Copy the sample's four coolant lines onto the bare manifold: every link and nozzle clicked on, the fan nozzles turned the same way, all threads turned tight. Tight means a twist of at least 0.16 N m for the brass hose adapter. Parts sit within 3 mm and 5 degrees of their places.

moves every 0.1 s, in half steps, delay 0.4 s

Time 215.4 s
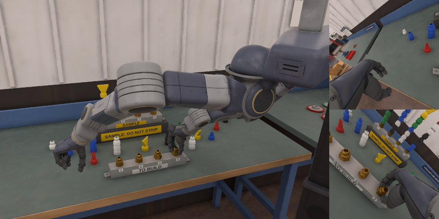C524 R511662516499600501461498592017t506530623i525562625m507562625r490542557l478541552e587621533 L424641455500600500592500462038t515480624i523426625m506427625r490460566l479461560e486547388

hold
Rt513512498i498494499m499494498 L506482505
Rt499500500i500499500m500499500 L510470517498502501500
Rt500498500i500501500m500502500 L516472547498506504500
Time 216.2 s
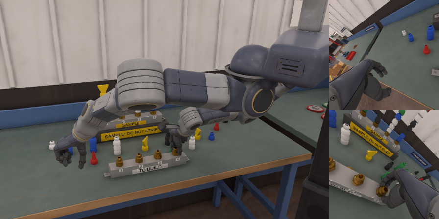C524 R512662517499600502477498597019t503529623i525564625m507563625r490543556l478542551e584620531 L425637458500600500592500461038t515480624i523426625m506427625r490460566l479461560e485545390

R529442551502496499500t508495501r500497505l501498505e519490538 L540504626497516507500
R545464581502492496500t507498501r500499506e551502548 L543506627497516507500
R555484603502490496500e578510552 L543506624497516507500
R561496611503490498500t503500500r500500504l500501503e593512549 L542508622499516506500
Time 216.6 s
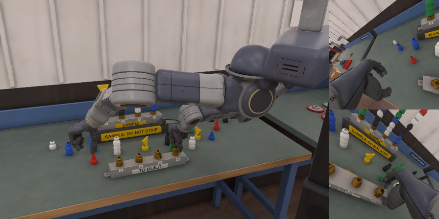C524 R512653517499600502477498597031t505524623i525569625m507569625r490542557l478541551e583617534 L432636481496600499587503451038t515480624i523426625m506427625r490460566l479461560e479550404

R561500614503490498500e599510540 L540512619500516507500
R561502614503488498500t501500500l500500502e600506530 L535520605500514507500
R560504612503488498500r500500502l500500501e597502522 L528524585501510504500
R560504612503490498500e592496516 L517528549501506502500
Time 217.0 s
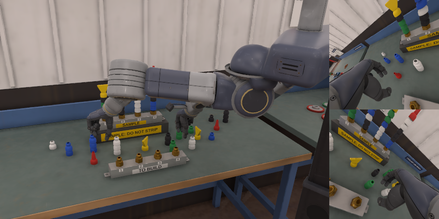C524 R522647536501600503471497596038t513520624i524573625m507573625r490541563l479539556e599619544 L441638509492600497580505440038t515480624i523426625m506427625r490460566l479461560e476555426

R561504614503490498500l500500501e586492511 L507526517
R561504614506490498500e579488508 L501518502
R560506612506490498500e572484508 L500510497501500502500
R560506612503490498500l501499501e562482508 L502504499
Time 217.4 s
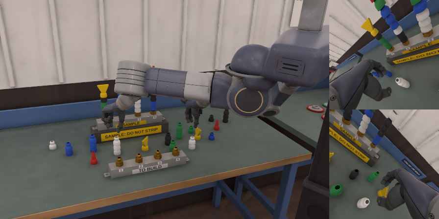C524 R535648562502600506463496593038t514520624i524573625m507573625r490540566l478540558e620620549 L448643531488599498574508433038t515480624i523426625m506427625r490460566l479461560e478561442

R561508614503490498500e555478508
R560510612504490499500e546476509 L502500499
R559512608504490499500e538474512
R552516595504492499500e527476510
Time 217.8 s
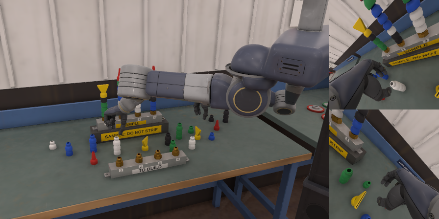C524 R548649587504600509455494589038t515520624i524573625m507574625r490540566l478540559e637616551 L448646532487599498574508433038t515480624i523426625m506427625r490460566l479461560e478563443

R543522578503492500500e514482510
R524524544
R509524516
R503518500502500499500
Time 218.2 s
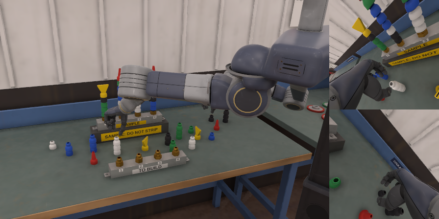C524 R561652612504599512448492585038t515520624i524573625m507574625r490540566l479539560e646611553 L448647532487599498574509433038t515480624i523426625m506427625r490460566l479461560e478563443

R500510497
R500504497
hold
R502500499
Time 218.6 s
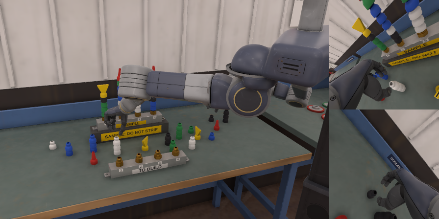C524 R566657621504599512446492584038t515520624i524573625m507574625r490540566l479539560e646611553 L448647532487599498574509433038t515480624i523426625m506427625r490460566l479461560e478563443

hold
R500498497
hold
hold
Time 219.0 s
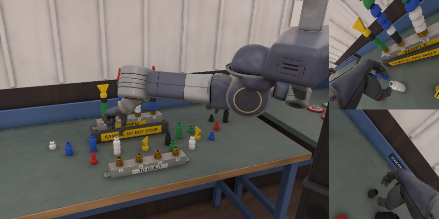C524 R566659621504599513446492584038t515520624i524573625m507574625r490540566l479539560e646611552 L448647532487599498574509433038t515480624i523426625m506427625r490460566l479461560e478563443

hold
R499498496 L501500494
hold
L499500496
hold
R500498497 L500498497
hold
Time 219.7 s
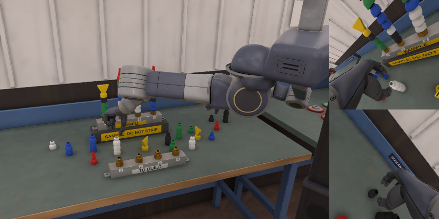C524 R566659621504599513446492584038t515520624i524573625m507574625r490540566l479539560e646611552 L448647531487599498574509433038t515480624i523426625m506427625r490460566l479461560e478563443

L500506497t500496500i500504500m501504500
L500522497500502500500
L502534499i500504500m500504500
L502538499t500497500i500504500m500504500
L503534498t500497500i500504500m500504500
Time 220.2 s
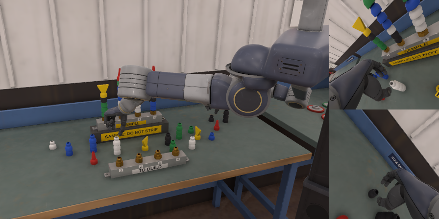C524 R565659621504599513446492584038t515520624i524573625m507574625r490540566l479539560e646611552 L448647531487599498574509433037t515479624i523427625m506427625r490460566l479461560e478564443

L500520497i500504500m500504500
L500510497t500497500i500504500m500504500
L500502497t500497500i500504500m500504500
Lt500497500i500504500m500504500
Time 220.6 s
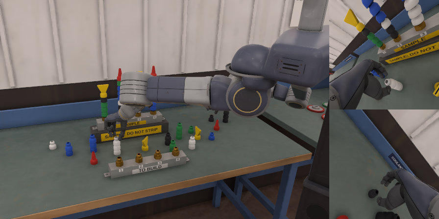C524 R565659621504599513446492584038t515520624i524573625m507574625r490540566l479539560e646611552 L448655531487599498573508432027t515475624i523433625m506433625r490460566l479461560e479569444

Lt500497500i500504500m500504500
Lt500496500i500504500m500504500
Li500505500m500504500
Lt499500500i500501500m499500500
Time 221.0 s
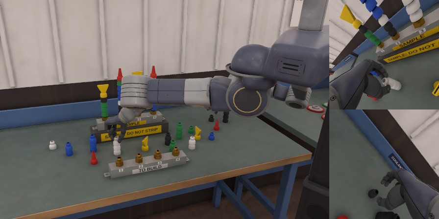C524 R566659621504599513446492584038t515520624i524573625m507574625r490540566l479539560e646611552 L448657531487599498573508432019t515472624i523437625m506438625r490460566l479461560e479571444

Lt500493498i499503499m500503499r500500499l500499499
Lt501485495i499506497m500506497r500500497l501500497
Lt502480494i499508497m500509496
L500490497i499508497r500500497l501499497e500488507
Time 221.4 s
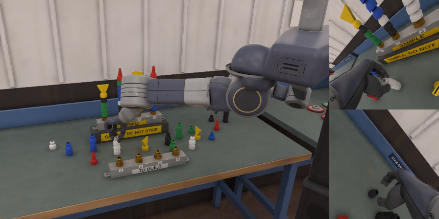C524 R565659621504599513446492584038t515520624i524573625m507574625r490540566l479539560e646611552 L448657531487599498573508432015t515471625i524441626m506440626r490460566l479461560e479570444

L500470497t502481494i498509497m499510495r500500497l501499497
L514454492500502500500t502482494r500500497
L535446480r500500497l500500498
L557446470500504500500r500500497l500500498
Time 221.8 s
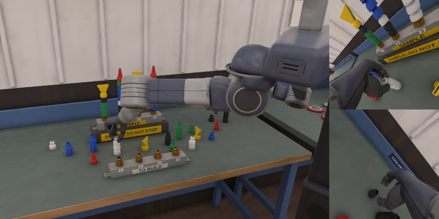C524 R565659621504599513446492584038t515520624i524573625m507574625r490540566l479539560e646611552 L448656531487599498573508432012t515468624i524441625m507440625r490460563l479461557e479569444

L579448459500506500500e493456463
L594454453500508500500r500499497l500499498e496454463
L599458450499508498500e499462467
L599462450499508498500e500470473
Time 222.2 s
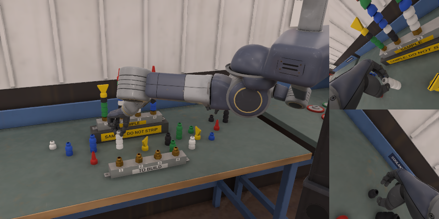C524 R565659621504599513446492584038t515520624i524573625m507574625r490540566l479539560e646611552 L455645528487599499572509431012t515468624i523441625m506441625r490460560l479460554e477562438

L599464452500508500500e501476477
L593472454500506500500r499499499l500499499e500484483
L580486458499506498500e502492496
L556502472
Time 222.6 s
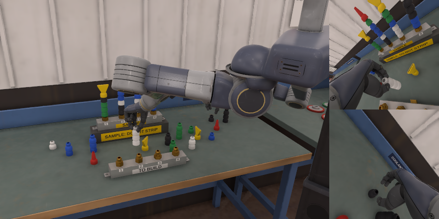C524 R566658621504599513446492584038t515520624i524573625m507574625r490540566l479539560e646611552 L475636517487599500567509427012t515468624i523441625m506441625r490459557l479459552e476553430

L527518486499502498500r500498499
L508522494
L502516499
L502508499
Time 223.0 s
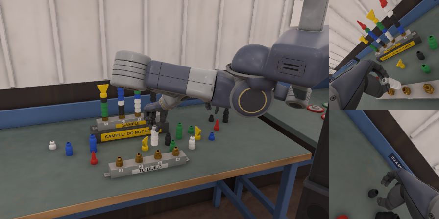C524 R566658621504599513446492584038t515520624i524573625m507574625r490540566l479539560e646611552 L492632509487599500564509424012t515468624i523441625m506441625r490458556l478458551e476551428

L500502497
L500500497
hold
hold
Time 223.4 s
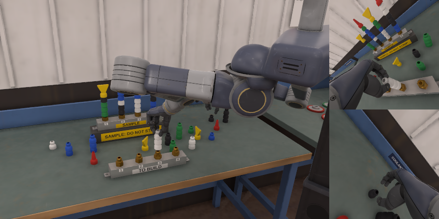C524 R565659621504599513446492584038t515520624i524573625m507574625r490540566l479539560e646611552 L493636509487599500564508424012t515468624i523441625m506441625r490457556l478458551e476554429

hold
L502504499
L503510498500500503500
L502514496
L502514496
L500514497
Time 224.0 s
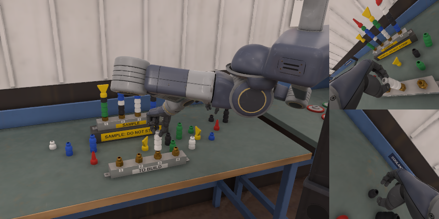C524 R565659621504599513446492584038t515520624i524573625m507574625r490540566l479539560e646611552 L493636509487599500564508424012t515468624i523441625m506441625r490457556l478458551e476555429

L500514497e501504509
L502514496e501504509
L502514496
L503522493
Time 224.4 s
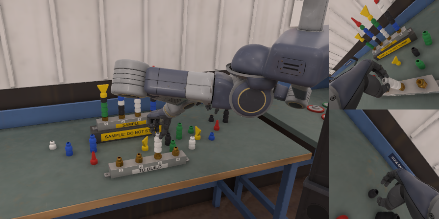C524 R565659621504599513446492584038t515520624i524573625m507574625r490540566l479539560e646611552 L493639509486599500564509424012t515468624i523441625m506441625r490457556l478458551e476557430

L500530490
L500536490
L499542488
hold
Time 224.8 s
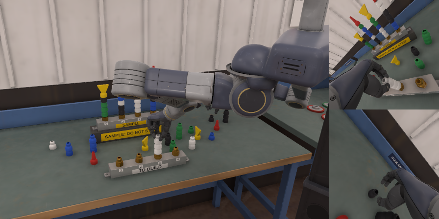C524 R566658621504599513446491584038t515520624i524573625m507574625r490540566l479539560e646611552 L494641509485599500564510424012t515468624i523441625m506440625r490457556l478458551e476558431

L500538490
L500528493
L500518493
L501510494
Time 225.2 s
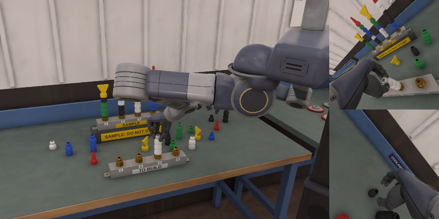C524 R566658620504599513446491584038t515520624i524573625m507574625r490540566l479539560e646611552 L494642509484599502563511424013t515468623i523440625m506439624r490457556l478458551e476559430

L502504496
L502504496
L502504496
hold
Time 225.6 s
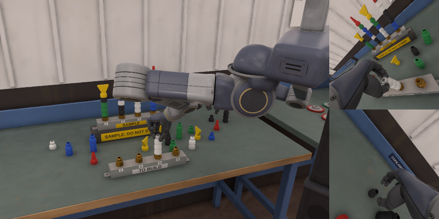C524 R566659621504599513446492584038t515520624i524573625m507574625r490540566l479539560e646611553 L493641509485599500564510424012t515467623i523440625m506440625r490457556l478458551e476559430

hold
Lt501486496i499507498m500508497
Lt500495499i500502499m500503499
Lt500501500i500499500m500499500
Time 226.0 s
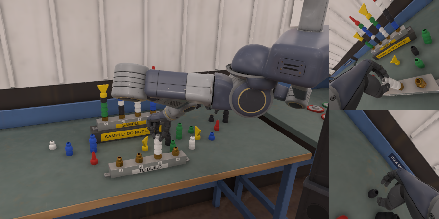C524 R566658621504599513446492584038t515520624i524573625m507574625r490540566l479539560e646611552 L493641509486599500564509424013t515468623i523440625m506440625r490457556l478458551e476559430

Lt500502500i500498500m500498500
Lt500503500i500497500m500496500
L499500496t500504500i500496500m500496500e501490504
L499478496t501512500i500488500m500489500r500502504l500502504
L503454500t501510501i500488500l500501503
L512446516500502500500t500506501i500492500r500502507l501502506
L519450541500506500500i500498500r500500504e507472531
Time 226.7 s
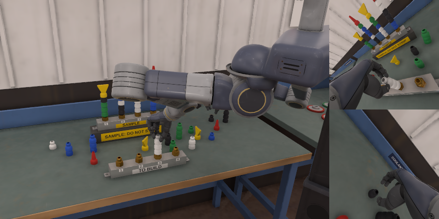C524 R565658621504599513446492584038t515520624i524573625m507574625r490540566l479539560e646611552 L494641508486599500564509424020t514471624i524437625m506436625r490457556l478458551e476558431

L530472574500510500500r500500503l500500503e511488564
L540496599500512500500r500500502l500500502e516510589
L544510608502514499500r500500502l500500502e524524600
L546516607502514499500r500500502e528526592
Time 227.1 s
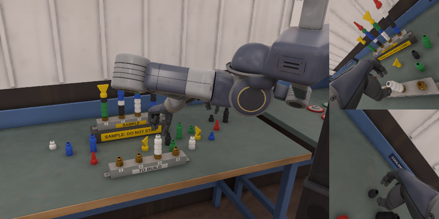C524 R565658620504599513446492584038t515520624i524573625m507574625r490540566l479539560e646611552 L495631513486599500562509422039t515480625i524426625m506427625r490459562l479461556e477551433

L547520604502514499500r500500502e537528591
L545522603502514499500e543532585
L543520602503512500500r500501501e548536581
L540526599503512500500e553536575
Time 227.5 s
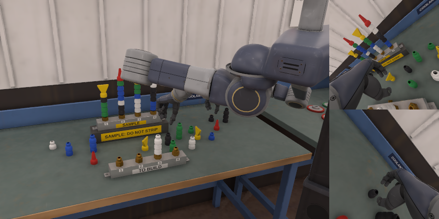C524 R565659621504599513446492584038t515520624i524573625m507574625r490540566l479539560e646611552 L505632536487599501554508416038t515480625i524427625m506427625r490459564l478461559e482555454

L534532583503512500500
L525536563501510502500
L513530535
L504526509
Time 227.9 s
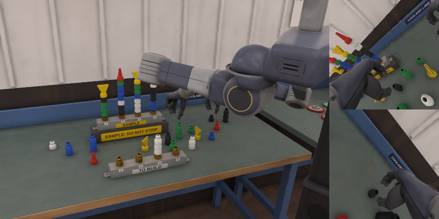C524 R566658621504599513446491584038t515520624i524573625m507574625r490540566l479539560e646611552 L515638560487599502546508412038t515480625i524427625m506427625r490460566l478461559e493561472

L498518497502500499500
L498510497
L498504497
L502502496
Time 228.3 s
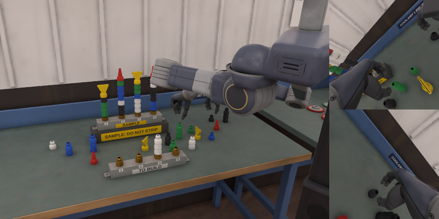C524 R566659621504599513446492584038t515520624i524573625m507574625r490540566l479539560e646611552 L519645569487599503542508410038t515480625i524427625m506427625r490460566l478461559e499568478

hold
L500500497
hold
hold
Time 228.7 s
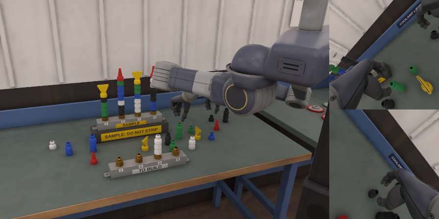C524 R566659621504599513446492584038t515520624i524573625m507574625r490540566l479539560e646611552 L518647569488599503542508410038t515480625i524427625m506427625r490460566l478461559e499569478

L499514496t500495500i500504500m500504500e504504502
L499530496t500494500i500505500m500505500e507514503
L499538496t500494500e509522506
L499538496t500495500i500505500m500505500
L500528497t500495500i500505500m500505500
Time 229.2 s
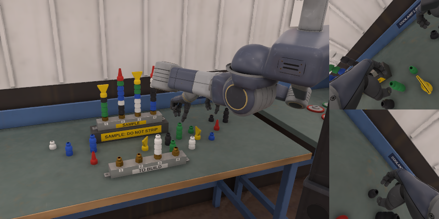C524 R566659621504599513446492584038t515520624i524573625m507574625r490540566l479539560e646611552 L518648569488599503542508410037t515479625i524427625m506427625r490460566l478461559e500569479

L500514497t500495500i500505500m500505500
Lt500495500i500505500m500505500
L500500497t500495500i500505500m500505500
Lt500495500i500505500m500505500
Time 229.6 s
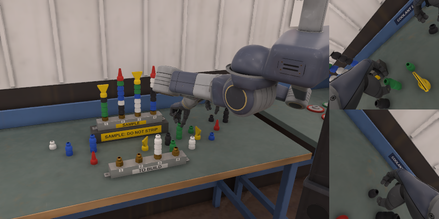C524 R566659621504599513446492584038t515520624i524573625m507574625r490540566l479539560e646611552 L518656569488599503542508410023t515472625i524434625m506434625r490460566l478461559e501574479

Lt500498500i500501500m500501500
Lt501491497i499503499m500503498r500500499
Lt502483494i499506497m500507496r500500497l501500498
Lt502479492i498510496m500510495
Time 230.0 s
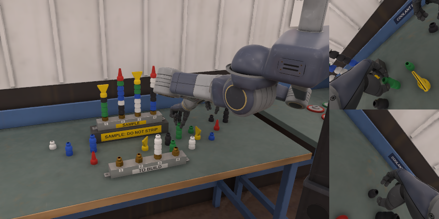C524 R566659621504599513446492584038t515520624i524573625m507574625r490540566l479539560e646611552 L518657569487599503542508410015t515468625i524439626m506438626r490460566l478461559e502574479

Lr500500497l501500497
Lm500511495r500500497
L499496496r500500497l500500498
L499478496r500500497l500500498
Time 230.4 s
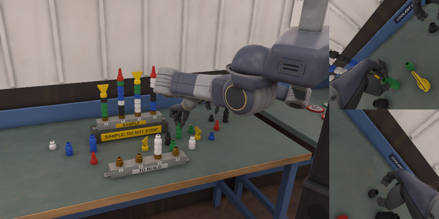C524 R566659621504599513446492584038t515520624i524573625m507574625r490540566l479539560e646611552 L518657569488599503542508410012t515466624i524439625m506438625r490460563l479461557e502574479

L500456497
L499434496r500499497l500499498e487460492
L495416489e481446487
L480406472500496500500l500499498e469442473
L463410450500490500500r499499498l500499498e460444457
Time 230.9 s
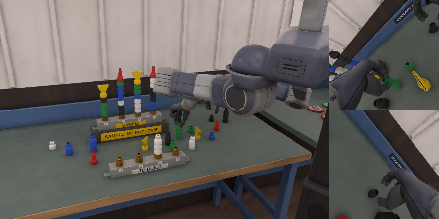C524 R566659621504599513446492584038t515520624i524573625m507574625r490540566l479539560e646611552 L518654569488599503542508410012t515466624i523439625m507438625r490460560l479460555e500572479

L443432430500486500500e452450439
L430456415500484500500e451462427
L424474407500482500500r500498499e452472419
L423484405499480498500e457478415
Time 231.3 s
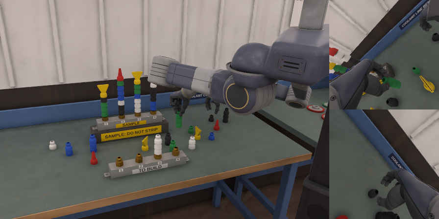C524 R566659621504599512446492584038t515520624i524573625m507574625r490540566l479539560e646611552 L515636565487599503544509410012t515466624i523439625m507438625r490459558l478459552e494560473

L422492406499480498500e463482413
L422498403498480501500e469486411
L422500403498480501500e477486411
L423500405500482500500e483490409
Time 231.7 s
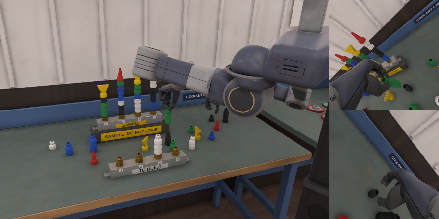C524 R565658621504599513446492584038t515520624i524573625m507574625r490540566l479539560e646611552 L500627547487599502555509417012t515466624i523439625m507438625r490458556l478459551e483552455

L423502405500482500500e489492412
L423506405498480501500e496492417
L424510407498480501500e501494421
L427512410500482500500e505498423
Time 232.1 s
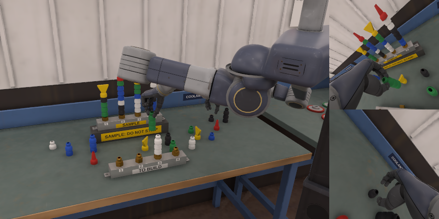C524 R566659621504599513446492584038t515520624i524573625m507574625r490540566l479539560e646611552 L482626526487599500567509426012t515466624i523439625m507438625r490457556l478459551e477549435

L437520422500486500500e506508435
L451528437500488500500e505514455
L472528464500492500500
L491526487
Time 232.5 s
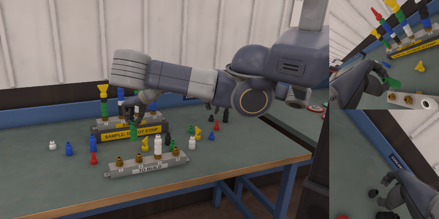C524 R565659621504599513446492584038t515520624i524573625m507574625r490540566l479539560e646611552 L465628506487599498577509437012t515466624i523439625m507438625r490457556l478459551e477548416

L499520498
L502512499
hold
L502500499
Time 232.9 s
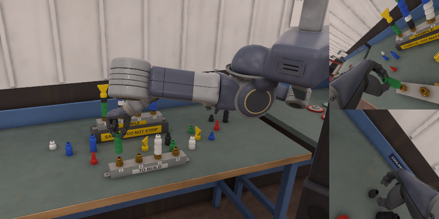C524 R565658621504599513446492584038t515520624i524573625m507574625r490540566l479539560e646611552 L456634495488599497581509443012t515466624i523439625m507438625r490457556l478459551e478552409

L502500499
hold
hold
hold
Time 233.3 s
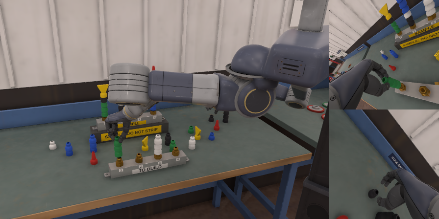C524 R565659621504599513446492584038t515520624i524573625m507574625r490540566l479539560e646611552 L455636495487599497581509443012t515466624i523439625m507438625r490457556l478459551e477553409

L506498498497500502500
L509498499495500503500
L507502500495500503500
L504506499497500502500
L503510498i499509497m499512494
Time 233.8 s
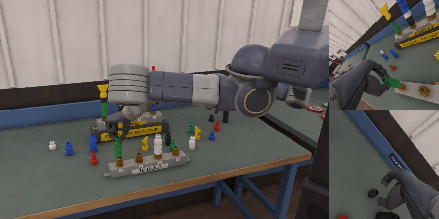C524 R565659621504599513446492584038t515520624i524573625m507574625r490540566l479539560e646611552 L456636495487599496581509442012t515466624i523439625m507438625r490457556l478459551e477553410

L502514496
L500514497
L502514499e498506511
L503514498
